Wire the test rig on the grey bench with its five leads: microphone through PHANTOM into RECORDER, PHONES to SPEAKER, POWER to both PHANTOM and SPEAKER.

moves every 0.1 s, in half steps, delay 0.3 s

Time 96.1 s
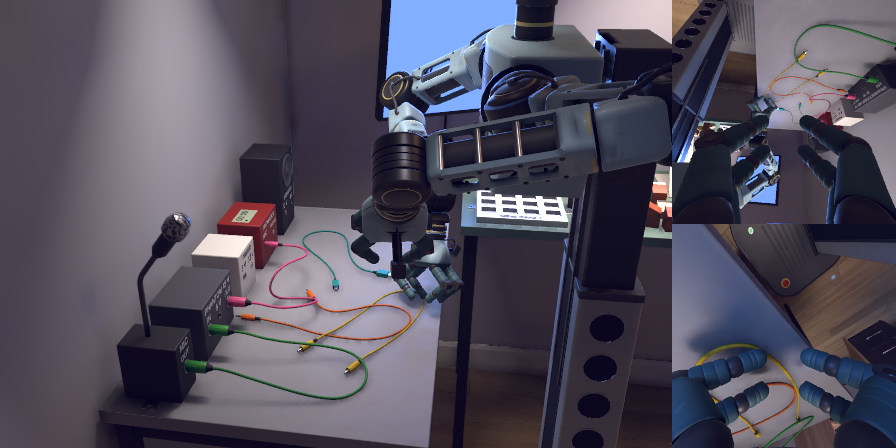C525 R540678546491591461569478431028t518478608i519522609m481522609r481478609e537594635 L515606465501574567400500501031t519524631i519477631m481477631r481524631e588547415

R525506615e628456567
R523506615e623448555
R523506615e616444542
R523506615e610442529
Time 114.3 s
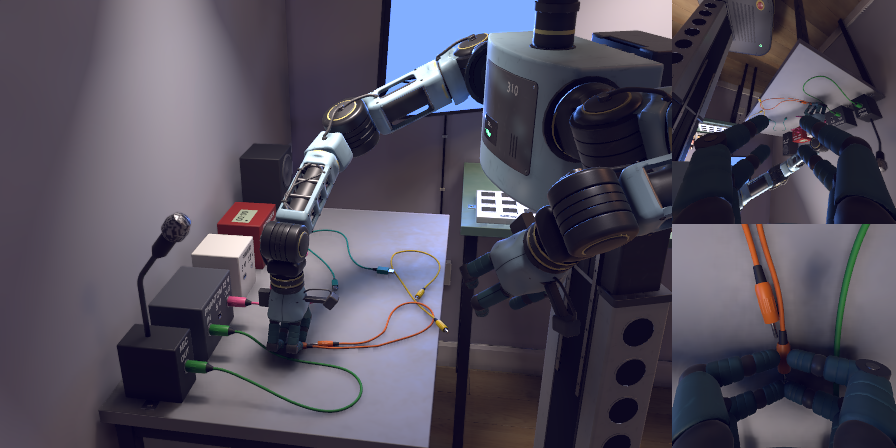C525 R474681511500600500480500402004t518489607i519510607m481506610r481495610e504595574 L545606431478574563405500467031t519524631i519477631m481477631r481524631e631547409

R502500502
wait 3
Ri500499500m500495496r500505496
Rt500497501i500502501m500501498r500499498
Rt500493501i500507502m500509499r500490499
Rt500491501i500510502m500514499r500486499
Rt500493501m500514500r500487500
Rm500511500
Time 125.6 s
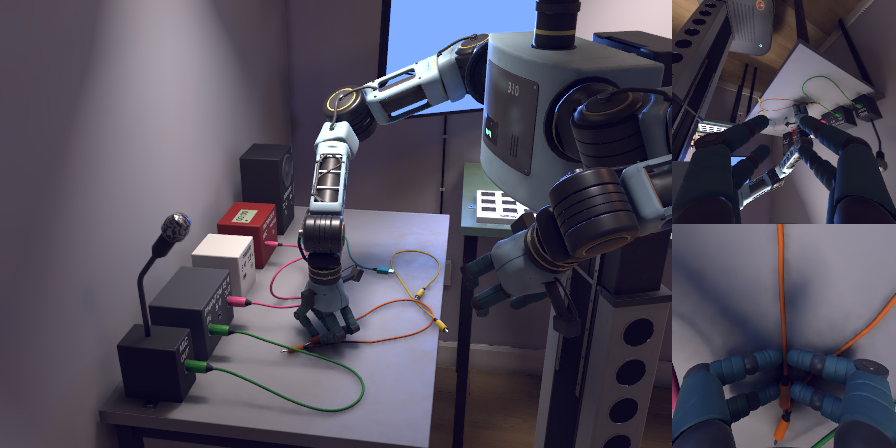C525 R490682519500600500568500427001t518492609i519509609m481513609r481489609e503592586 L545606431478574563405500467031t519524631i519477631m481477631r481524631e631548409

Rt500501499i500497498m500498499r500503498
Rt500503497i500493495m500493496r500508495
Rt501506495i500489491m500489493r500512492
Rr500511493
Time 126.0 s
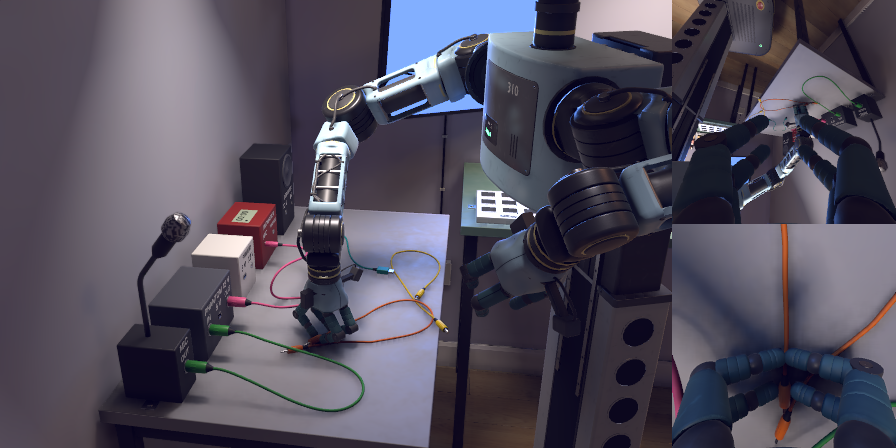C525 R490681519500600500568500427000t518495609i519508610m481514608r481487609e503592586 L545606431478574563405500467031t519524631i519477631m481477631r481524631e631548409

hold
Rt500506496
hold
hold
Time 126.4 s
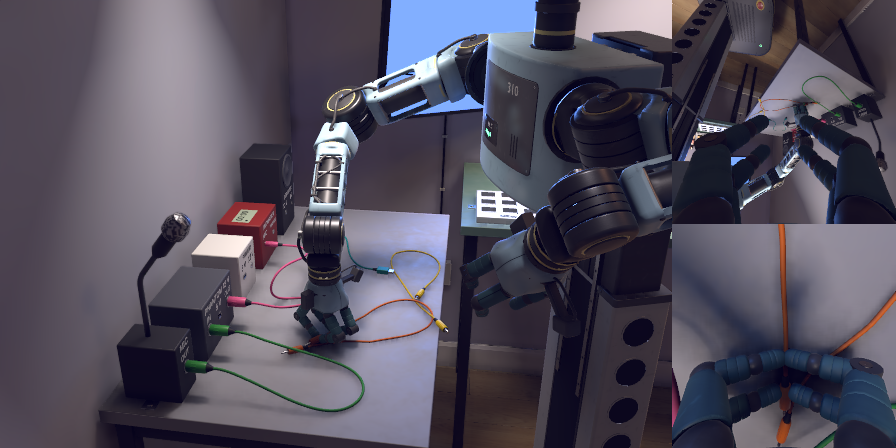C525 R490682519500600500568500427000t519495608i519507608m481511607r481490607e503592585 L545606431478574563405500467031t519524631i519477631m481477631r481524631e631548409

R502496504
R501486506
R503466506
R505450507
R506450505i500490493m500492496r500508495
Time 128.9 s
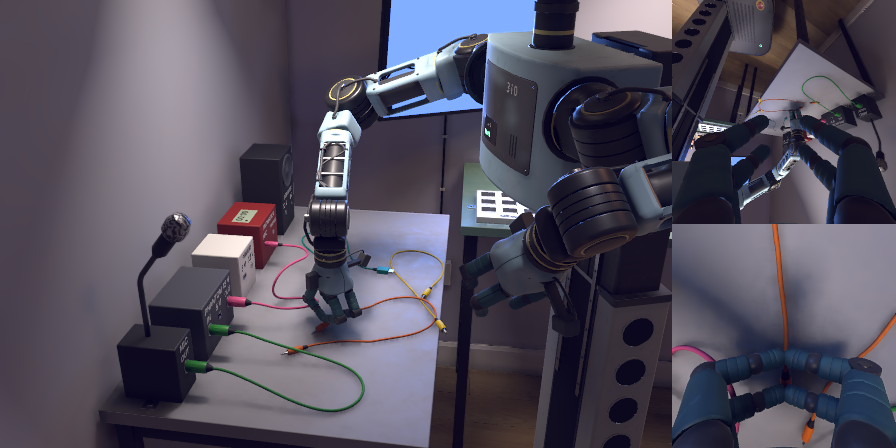C525 R493679529500600500560500420000t519495608i519507609m481506605r481495605e505589596 L545606431478574563405500467031t519524631i519477631m481477631r481524631e631548409

Ri500492495m500499500r500502499
hold
Rt500500498i500497496m500502501r500498500
Rt500492500i500506499m500509503r500491502
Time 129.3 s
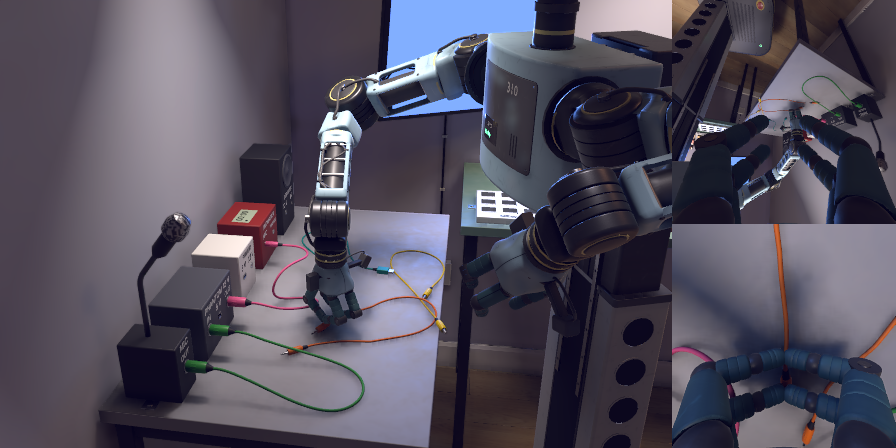C525 R493679529500600500560500420000t519495609i519507609m481506605r481495606e505589596 L545606431478574563405500467031t519524631i519477631m481477631r481524631e631548409

Rt500488500i500513500m500513504r500486503
Rt500486501i500513500m500513505
R500500502t500491500i500512499m500511503
Rt500496500i500505500m500505501r500495501
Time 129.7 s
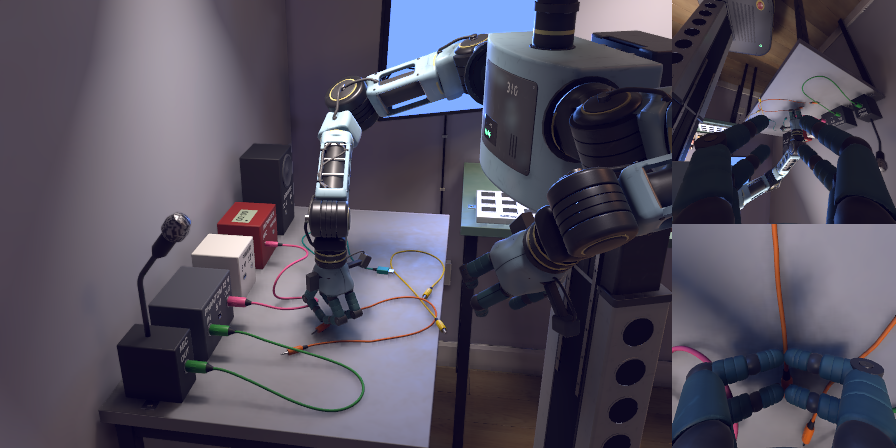C525 R493679529500600500560500420007t519488609i519512609m481512606r481488608e505589596 L545606431478574563405500467031t519524631i519477631m481477631r481524631e631548409

Ri500501500m500501500r500496501
Rr500497500
hold
R502498502
R502492502
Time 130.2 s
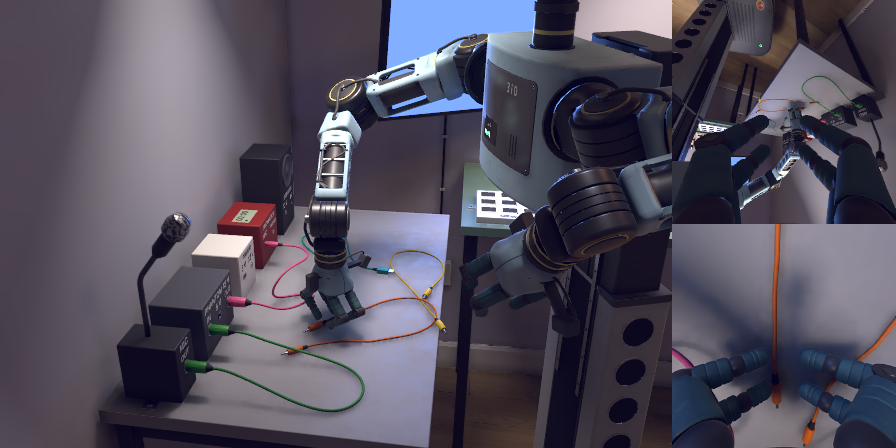C525 R492679529500600500560500420025t519480609i519521609m481521609r481479609e505589595 L545606431478574563405500467031t519524631i519477631m481477631r481524631e631548409

R502486502
R502482502
R502484502r500501500
hold
hold
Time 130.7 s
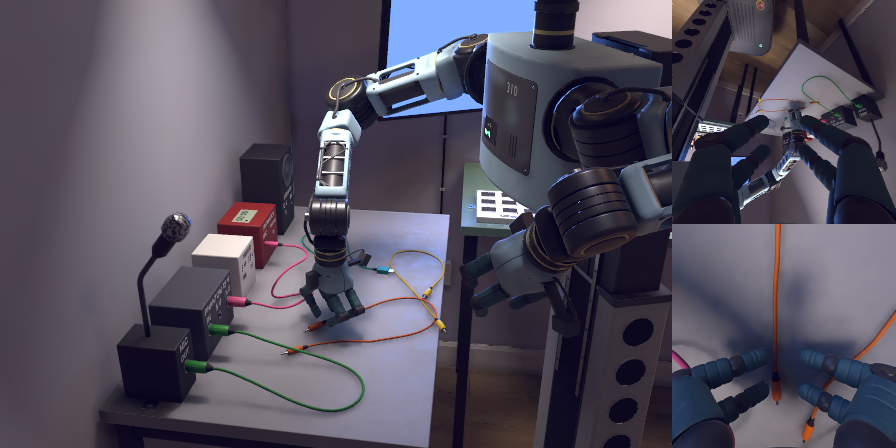C525 R492677529500600500560500420025t519480609i519521609m481521609r481478609e505589596 L545606431478574563405500467031t519524631i519477631m481477631r481524631e631548409

Rr500501500
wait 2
R496500502
R490500503
R484506502
R483514504498498500500
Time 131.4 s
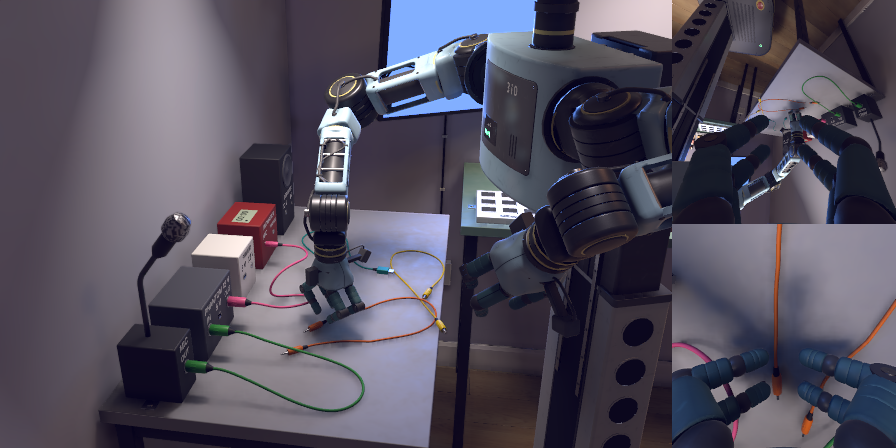C525 R492676529500600500560500420025t519480609i519521609m481521609r481479609e505588596 L545606431478574563405500467031t519524631i519477631m481477631r481524631e631548409

R488524503
R494530503
R498528502
R502520502
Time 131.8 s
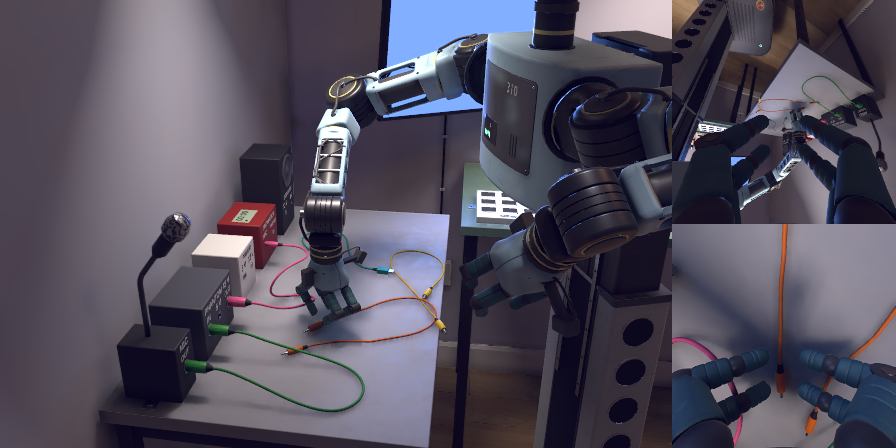C525 R490677529500600500561500421025t519480609i519521609m481521609r481479609e505589596 L545606431478574563405500467031t519524631i519477631m481477631r481524631e631548409

hold
R502504502
hold
R502504502
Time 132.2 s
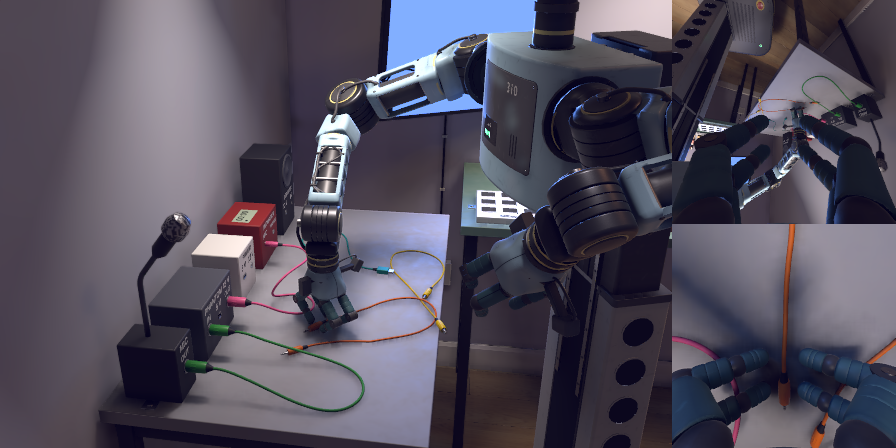C525 R489682529500600500561500421025t519480609i519520609m481521609r481479609e505590595 L545606431478574563405500467031t519524631i519477631m481477631r481524631e631548409

hold
hold
R502506502t500505500i500495500m500495500r500505500
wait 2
R502506502t500504501i500496501m500496501r500504501
Rt500504501i500496501m500496501r500504501
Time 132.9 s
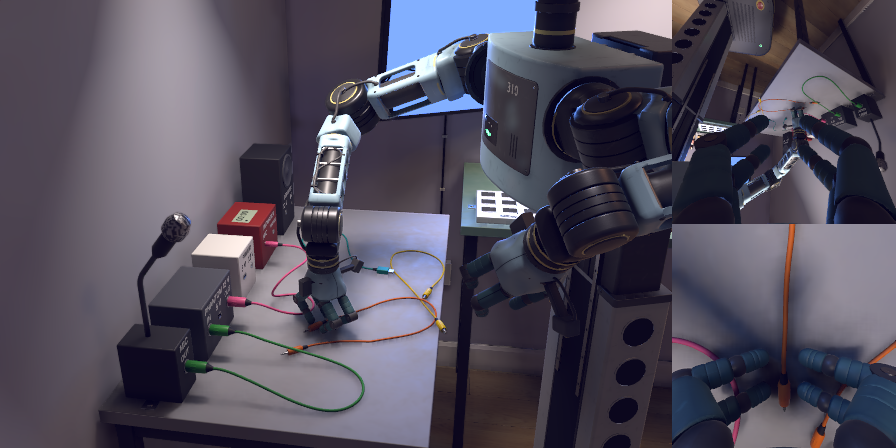C525 R489682529500600500561500421023t519481609i519520609m481520609r481480609e505590595 L545606431478574563405500467031t519524631i519477631m481477631r481524631e631548409

Rt500504501i500496501m500496501r500504501
Rt500504501i500496501m500496501r500504501
Rt500504501i500496501m500501501r500499501
Rt500504501i500496501
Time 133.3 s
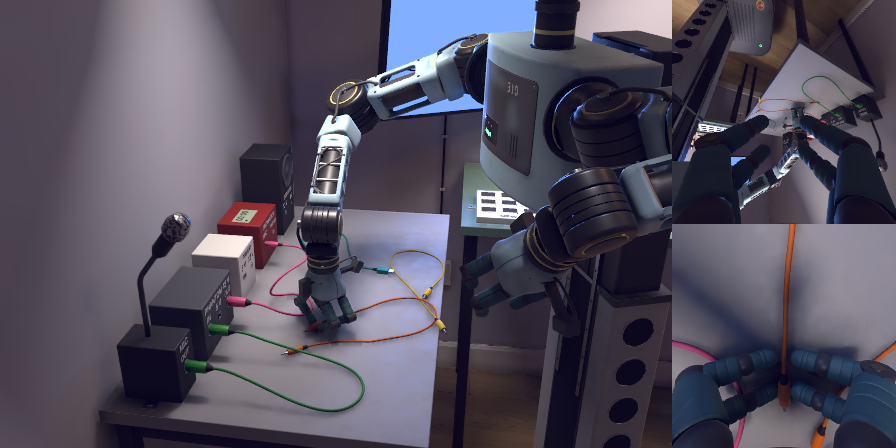C525 R489682529500600499561500421009t519488608i519513608m481513608r481487608e505590595 L545606431478574563405500467031t519524631i519477631m481477631r481524631e631548409

Rt500505500i500495500
Rt500505500
Rt500501499i500497499m500497499r500503499
Rt500504497i500493495m500492496r500508496
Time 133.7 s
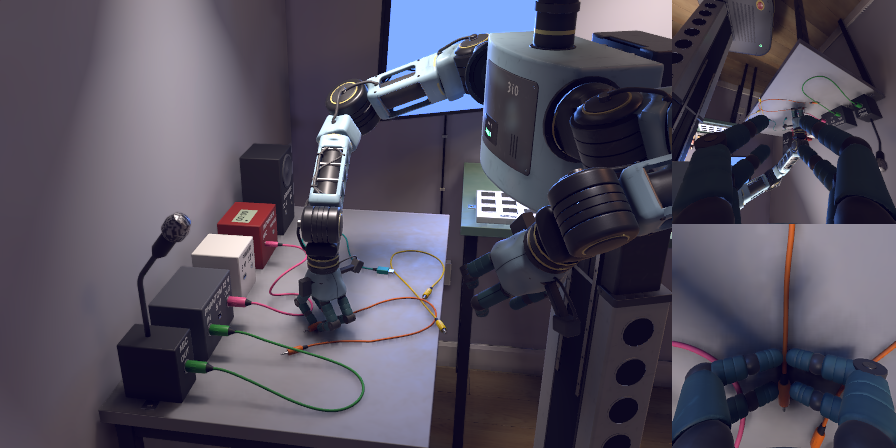C525 R489682529500600500561500421001t519492609i519509609m481513609r481487609e505590595 L545606431478574563405500467031t519524631i519477631m481477631r481524631e631548409

Rt500506494i500489491m500488492r500512492
Rt500507495i500489492
hold
hold
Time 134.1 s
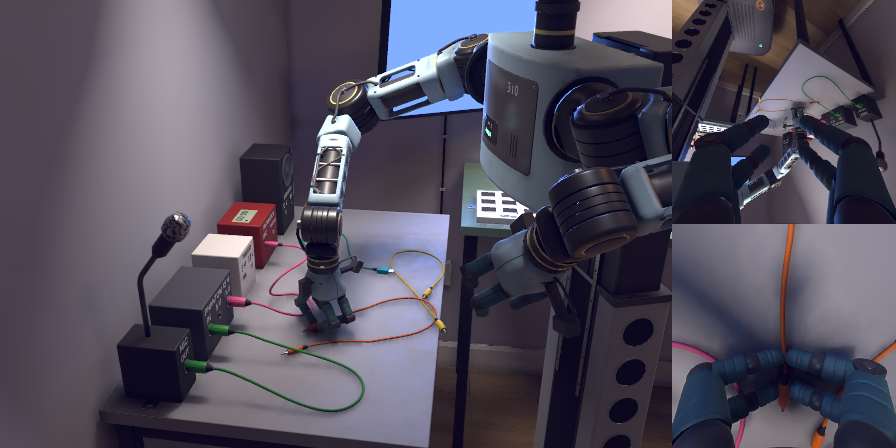C525 R489682529500600500561500421000t519493608i519509608m481511608r481489608e505590594 L545606431478574563405500467031t519524631i519477631m481477631r481524631e631548409

R502488502
R502466502
R502426502e492460519
R504390504
R500366518500504500500
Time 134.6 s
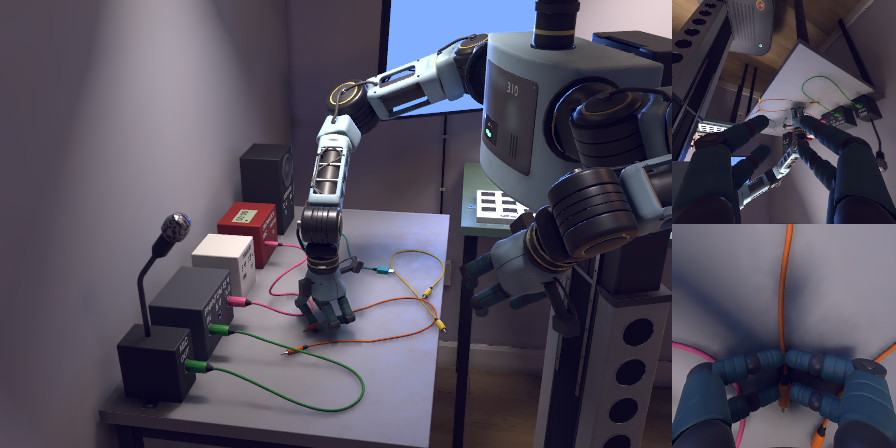C525 R489682529500600500561500421000t519493608i519509608m481511608r481489608e505590595 L545606431478574563405500467031t519524631i519477631m481477631r481524631e631548409

R500354538500508500500
R498356578502514500500
R496364616502520500500
R493396644500526498500
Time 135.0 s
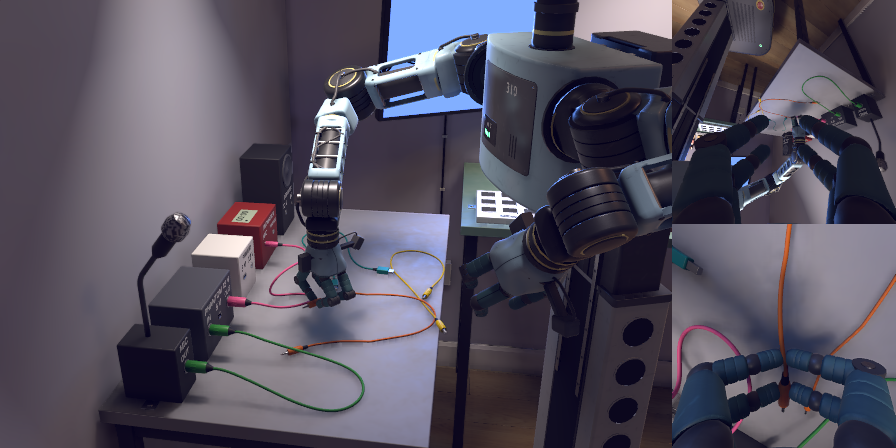C525 R489666530500600499561500421000t519493608i519508608m481511608r481489608e504583600 L545606431478574563405500467031t519524631i519477631m481477631r481524631e631548409

R494428656500528498500e599456617
R494462662500530498500
R494482662502530500500
R493496664502532500500
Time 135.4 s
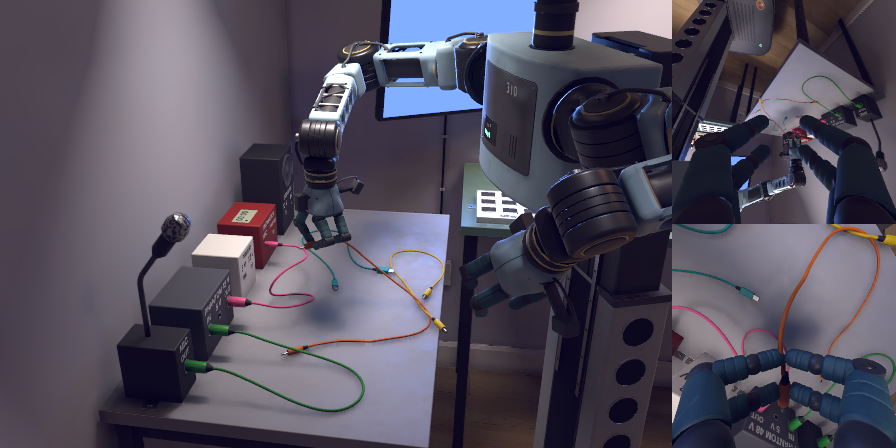C525 R488644546499600499552500415000t519493608i519508608m481511608r481489608e513572617 L545606431478574563405500467031t519524631i519477631m481477631r481524631e631548409

R493500664502532500500
R493500664500532500500
R493500664502530500500
R493502664502530500500
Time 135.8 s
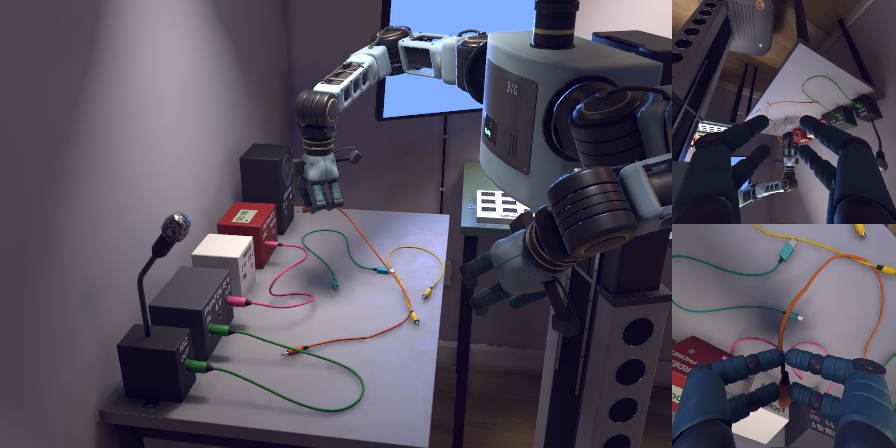C525 R486639573499600499536499407000t519493608i519508608m481511608r481489608e532568633 L545606431478574563405500467031t519524631i519477631m481477631r481524631e631547409

R493510664502530500500
R493530664502532500500
R493556664502532500500
R493586664502530500500
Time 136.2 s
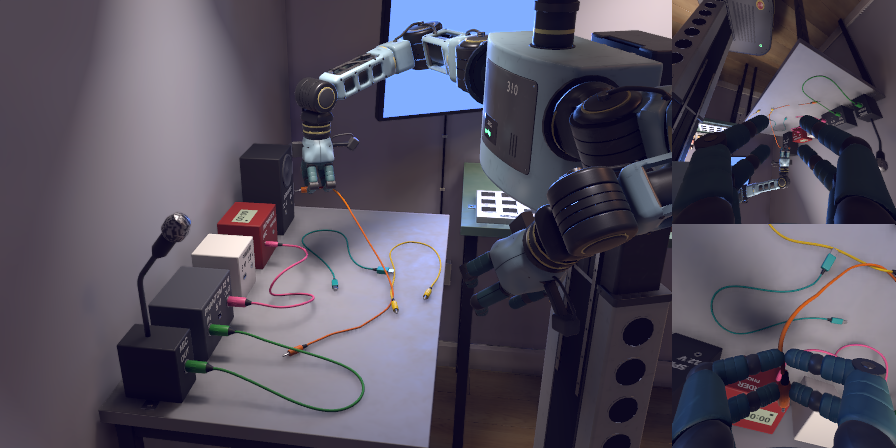C525 R485639604499600499517499401000t519493608i519508608m481511608r481489608e552566641 L545606431478574563405500467031t519524631i519477631m481477631r481524631e631547409

R494606660502530502500
R494614640504526502500
R496612614504522502500
R498590574
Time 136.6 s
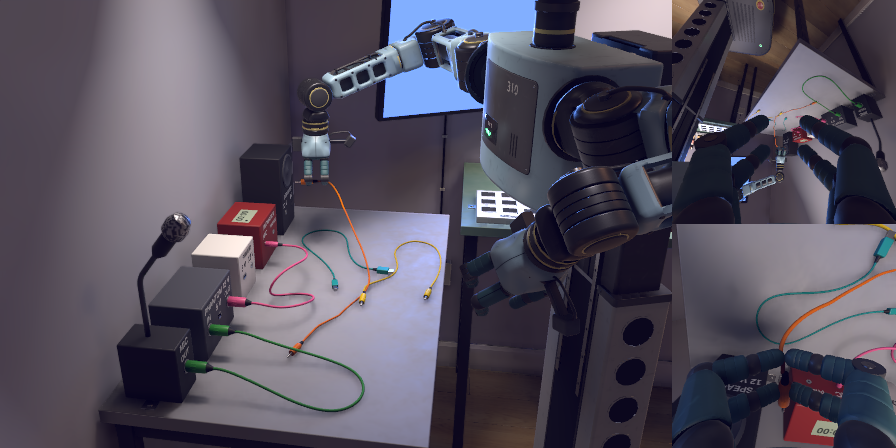C525 R483647627499600498501498400000t519493608i519508608m481511608r481489608e554566642 L545606431478574563406500467031t519524631i519477631m481477631r481524631e631547409

R500564540
R500536516
hold
hold
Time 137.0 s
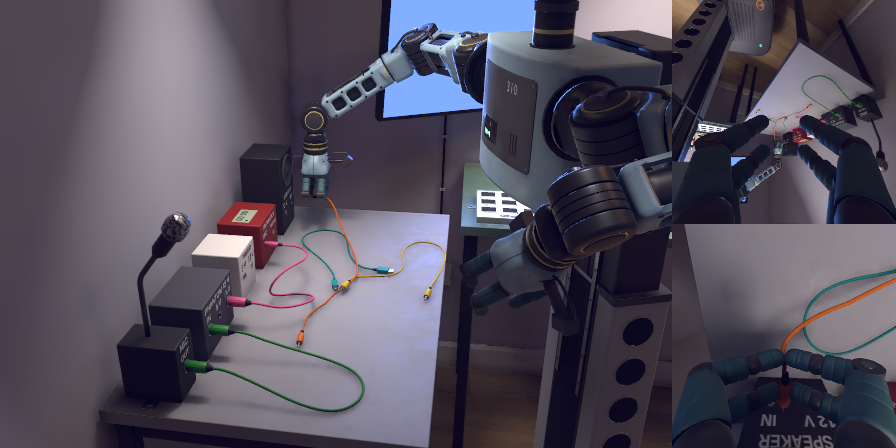C525 R482666648499600499488499401000t519493608i519508608m481511608r481489608e547570640 L545606431478574563406500467031t519524631i519477631m481477631r481524631e631547409

hold
hold
hold
hold
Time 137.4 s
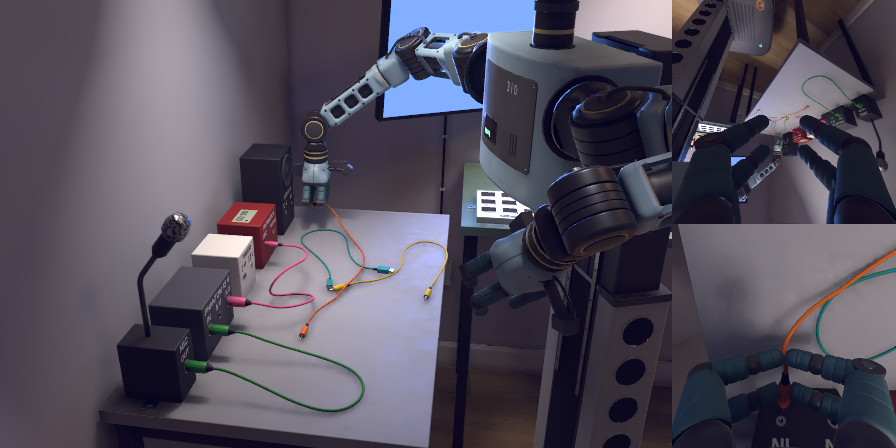C525 R482670650498600500487499401000t519493608i519508608m481511608r481489608e544571639 L545606431478574563405500467031t519524631i519477631m481477631r481524631e631547409

R502498496
hold
hold
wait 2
R500498500
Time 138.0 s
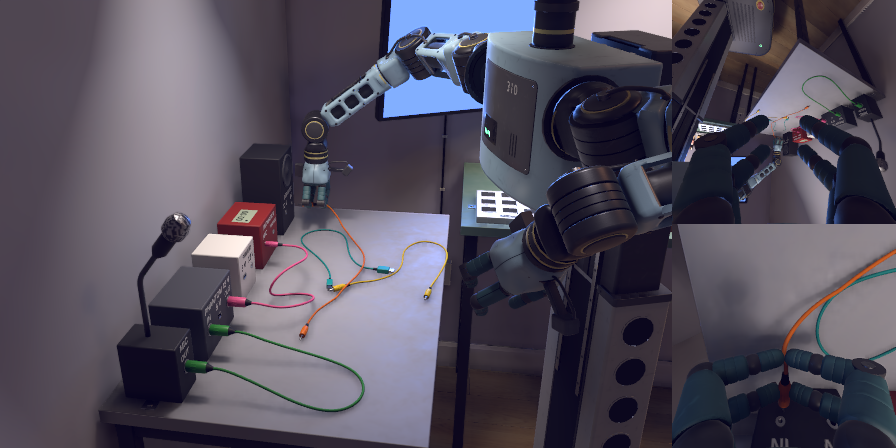C525 R482670650498600500487500401000t519493608i519508608m481511608r481489608e545571639 L545606431478574563405500467031t519524631i519477631m481477631r481524631e631547409

R498498502
R495500506
R491500507502502502500
R487500507
R485498505
R486498503
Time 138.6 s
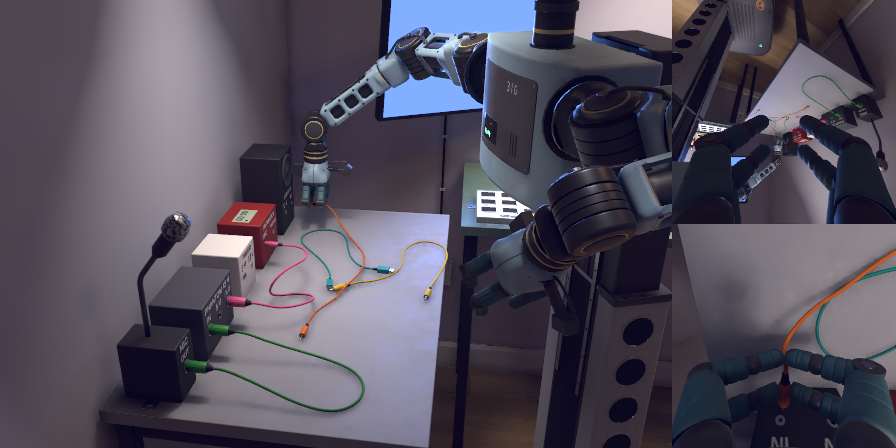C525 R482670650498600500487500401000t519493608i519508608m481511608r481489608e544571639 L545606431478574563405500467031t519524631i519477631m481477631r481524631e631547409

R486498503
R488498501
R492498501
hold
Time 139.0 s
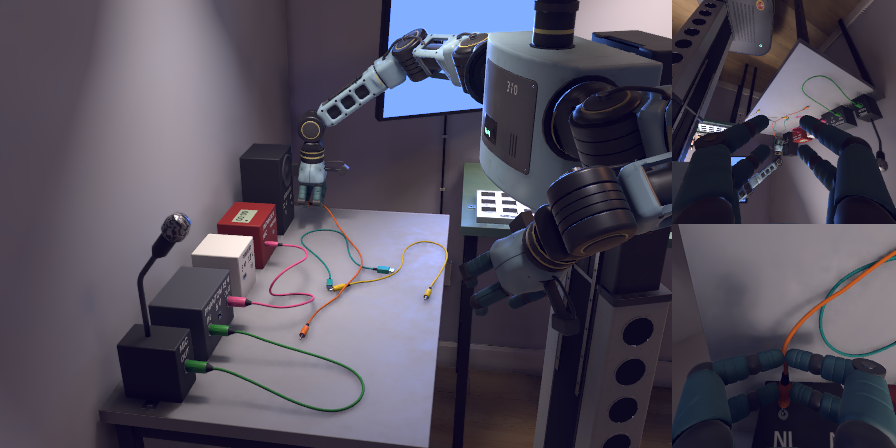C525 R479670651497600501486500401000t519493608i519508608m481511608r481489608e542572638 L545606431478574563405500467031t519524631i519477631m481477631r481524631e631547409

hold
hold
R498500500t500508494i500488491m500488491r500511492
R494500501t500511491i500483486m500484487r500516487
